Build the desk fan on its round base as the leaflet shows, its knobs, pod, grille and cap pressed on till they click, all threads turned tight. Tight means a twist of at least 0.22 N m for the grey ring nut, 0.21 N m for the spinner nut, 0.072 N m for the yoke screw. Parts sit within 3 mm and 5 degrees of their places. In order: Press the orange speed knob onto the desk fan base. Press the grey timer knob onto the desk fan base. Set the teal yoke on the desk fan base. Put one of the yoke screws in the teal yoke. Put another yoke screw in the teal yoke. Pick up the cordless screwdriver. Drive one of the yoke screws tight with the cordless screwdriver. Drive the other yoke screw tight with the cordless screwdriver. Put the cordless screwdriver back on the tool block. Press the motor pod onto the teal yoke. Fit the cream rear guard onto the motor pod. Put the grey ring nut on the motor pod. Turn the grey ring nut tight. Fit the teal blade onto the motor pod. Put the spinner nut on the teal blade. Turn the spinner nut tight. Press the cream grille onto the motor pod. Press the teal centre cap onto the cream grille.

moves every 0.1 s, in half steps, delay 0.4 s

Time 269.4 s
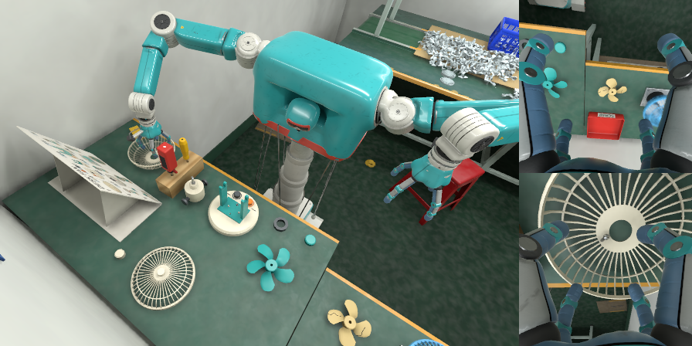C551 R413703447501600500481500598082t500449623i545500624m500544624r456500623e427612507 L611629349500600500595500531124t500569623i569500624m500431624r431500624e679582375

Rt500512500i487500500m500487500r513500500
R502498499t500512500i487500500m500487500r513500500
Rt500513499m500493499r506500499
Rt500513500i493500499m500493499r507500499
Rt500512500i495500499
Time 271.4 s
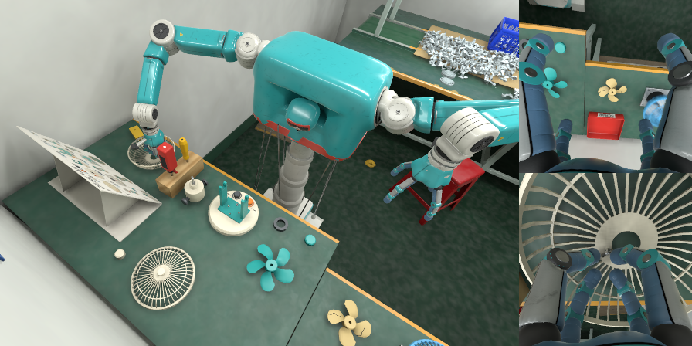C551 R413714446501600500482500598019t500483623i516500623m500516623r485500623e426618504 L611629349500600500595500531124t500569623i569500624m500431624r431500624e679582375

R501502502
hold
hold
hold
hold
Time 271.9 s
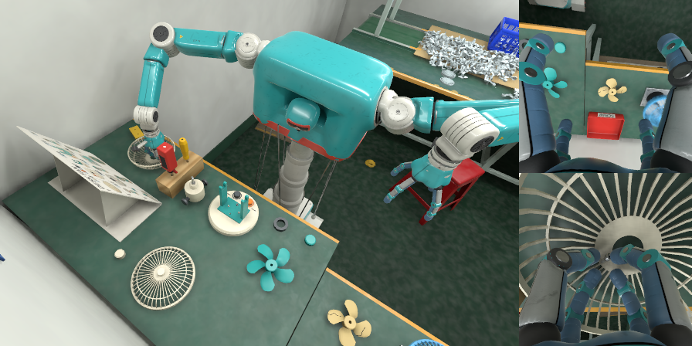C551 R413716446501600500481500598019t500483623i516500623m500516623r485500623e426619503 L611629349500600500595500531124t500569623i569500624m500431624r431500624e679582375

hold
R500502500
R500506500
R501506502499500503500
R501506502
R500506500
R500504500
R501504502r499500501
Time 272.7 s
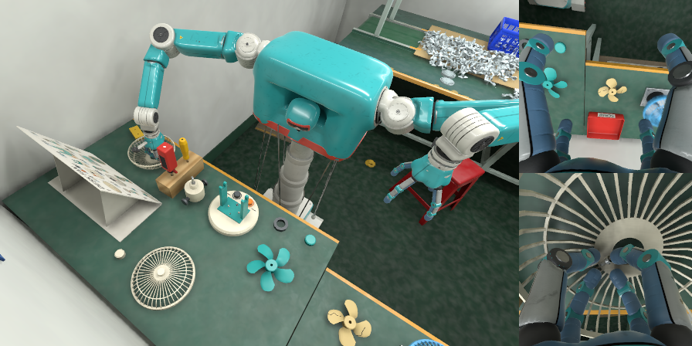C551 R413718446500600500481500598019t500483623i516500623m500516623r485500623e426620503 L611629349500600500595500531124t500569623i569500624m500431624r431500624e679582375

R501504502
Rt500499501
Rr498500502
hold
R501502502
Rt500503501i497500501m500497501r502500501
Rt500505500i496500500m500496500r504500500
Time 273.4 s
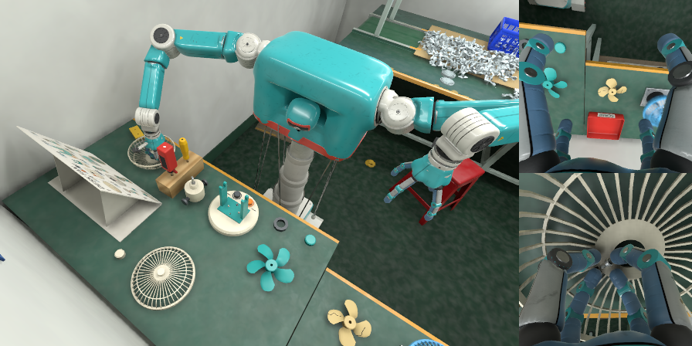C551 R413718446500600499482500598018t500484623i516500623m500516623r485500622e426620503 L612629349500600500595500531124t500569623i569500624m500431624r431500624e679582375

R501502502t500505500i495500500m500495500r505500500
Rt500506500i494500500m500494500r505500500
Rt500505500i495500500r504500500
Rt500505500i500500499m500495500r499500500
Rt500501500m500494500
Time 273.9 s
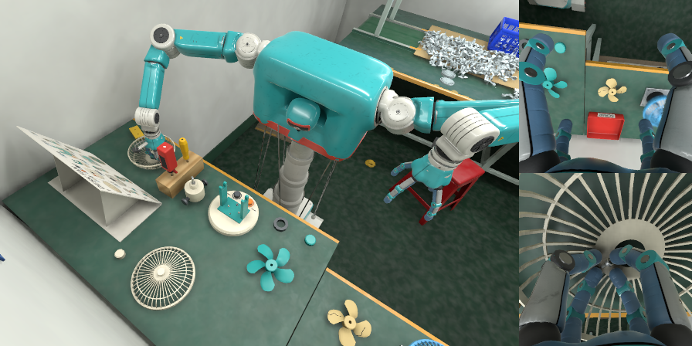C551 R413718446500600499482500598012t500488623i514500623m500513623r488500623e426620503 L612629349500600500595500531124t500569623i569500624m500431624r431500624e679582375

Rt500503498i495500498m500496498r504500498
Rt500505497i489500496m500494496r509500496
hold
Ri491500496r507500497
hold
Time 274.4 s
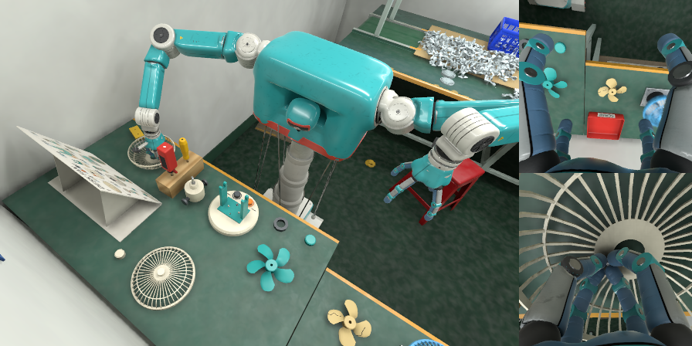C551 R413718446499600500482500598002t500492624i513500623m500508624r489500623e426620503 L612629349500600500595500531124t500569623i569500624m500431624r431500624e679582375

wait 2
R500500500
R500498500
R500496500
R501494502i491499496m501496498
R501492502
R500492500
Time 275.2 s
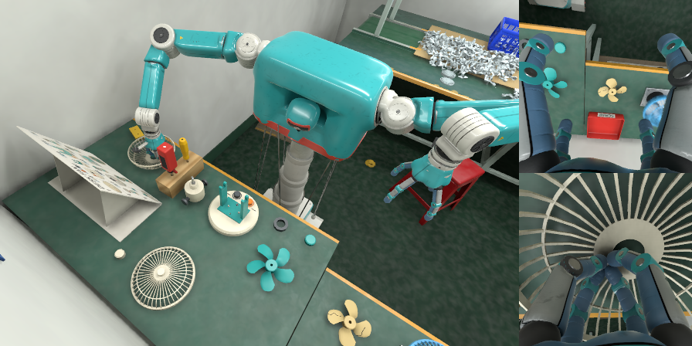C551 R413718446500600500482500598001t500493623i511500624m500507622r492500622e426620503 L611629349500600500595500531124t500569623i569500624m500431624r431500624e679582375

hold
Rt500502499i498500499r504500498
hold
Rt500503500i504500502m500498501r502500501
Rt500497500i506500502m500506501r496500501
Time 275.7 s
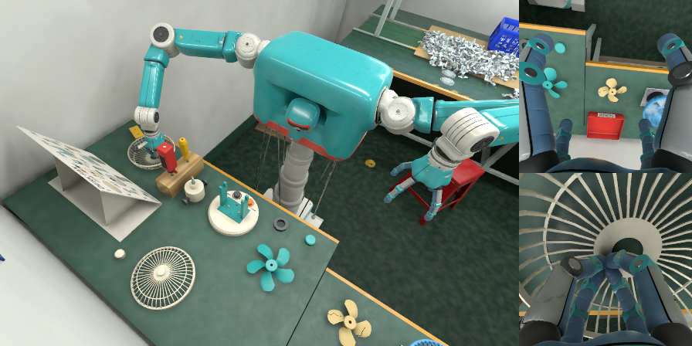C551 R413717446500600500481500598000t500494623i506500621m500507622r492500622e426620503 L611629349500600500595500531124t500569623i569500624m500431624r431500624e679582375

Rt500490499i510500501m500510500r492500500
Rt500491499m500509500
hold
hold
hold
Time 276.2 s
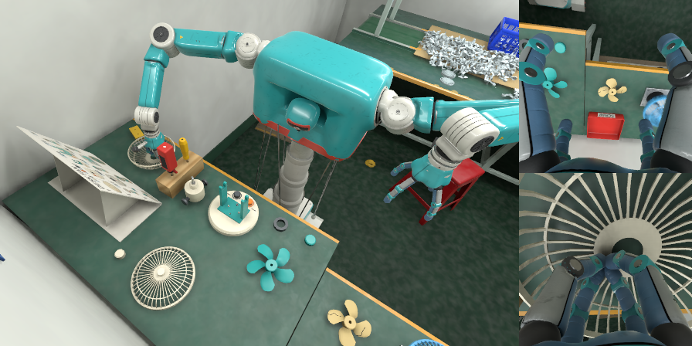C551 R413717446500600500481500598004t500492624i510500623m500509623r490500624e426620503 L611629349500600500595500531124t500569623i569500624m500431624r431500624e679582375

Rm500501500
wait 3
R503500501
R503502503
R502504504
R497502503
R494500502
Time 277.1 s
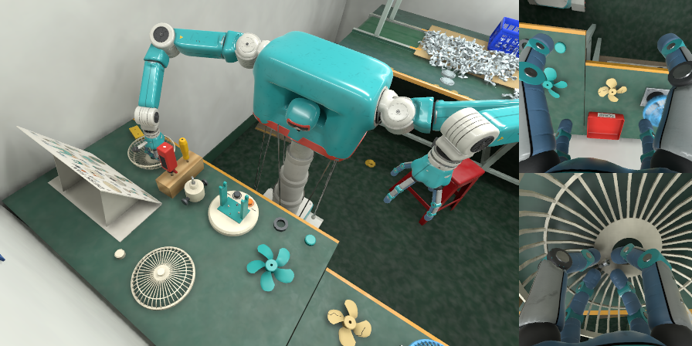C551 R413717446500600500482500598020t500484623i517500623m500517623r484500623e426620503 L611629349500600500595500531124t500569623i569500624m500431624r431500624e679582375

R493498503
R492498501
R490498502
R490498502
R490498502
